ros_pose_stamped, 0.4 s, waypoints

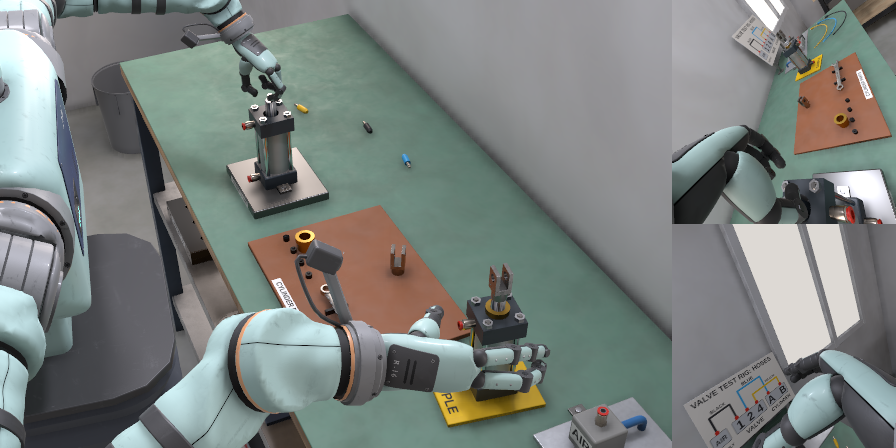R 410 -418 491, 72 57 -39, 63 -77 4, 81, tips 13 -10 103, 18 89 104, 3 90 105. L 371 490 210, 0 0 -100, -72 69 0, 12, tips 14 -22 91, 14 -57 92, 5 -36 62. Base. Camera 161 -938 1066, 18 76 -62, 97 -25 -3
right_pose: {position: {x: 0.4098, y: -0.4178, z: 0.4913}, orientation: {x: -0.781, y: -0.290, z: -0.527, w: 0.169}}
right_gripper: {position: 0.0806}
right_thumb: {thumb_x: 0.0126, thumb_y: -0.0103, thumb_z: 0.1033}
right_index: {index_x: 0.0178, index_y: 0.0890, index_z: 0.1043}
right_middle: {middle_x: 0.0034, middle_y: 0.0896, middle_z: 0.1053}
left_pose: {position: {x: 0.3708, y: 0.4899, z: 0.2102}, orientation: {x: -0.394, y: 0.919, z: 0.000, w: 0.002}}
left_gripper: {position: 0.0117}
left_thumb: {thumb_x: 0.0142, thumb_y: -0.0223, thumb_z: 0.0910}
left_index: {index_x: 0.0144, index_y: -0.0568, index_z: 0.0921}
left_middle: {middle_x: 0.0054, middle_y: -0.0363, middle_z: 0.0621}
base: {forward: 0.0000, left: 0.0000, turn_left: 0.000}

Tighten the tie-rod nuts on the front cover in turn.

right_pose: {position: {x: 0.4105, y: -0.4176, z: 0.4911}, orientation: {x: -0.781, y: -0.290, z: -0.527, w: 0.169}}
left_pose: {position: {x: 0.3688, y: 0.4873, z: 0.1628}, orientation: {x: -0.401, y: 0.916, z: 0.002, w: 0.001}}
left_gripper: {position: 0.0120}
left_thumb: {thumb_x: 0.0141, thumb_y: -0.0223, thumb_z: 0.0910}
left_index: {index_x: 0.0144, index_y: -0.0567, index_z: 0.0921}
left_middle: {middle_x: 0.0054, middle_y: -0.0363, middle_z: 0.0622}
